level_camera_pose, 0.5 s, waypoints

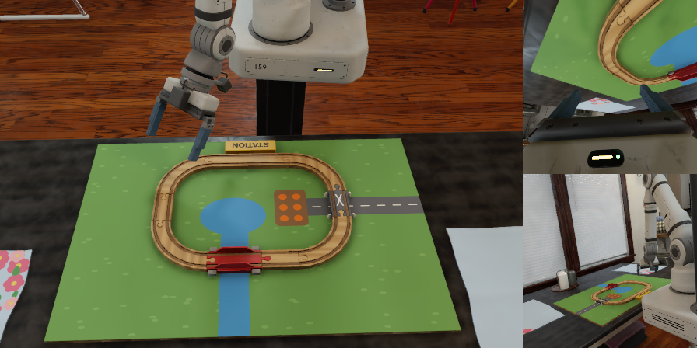R -181 717 750, -39 77 -50, 79 0 -61, 109. Camera 828, 0 74 68, 100 0 0
R455679437461577450579500439109

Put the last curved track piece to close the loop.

R455671438461577450579500439110
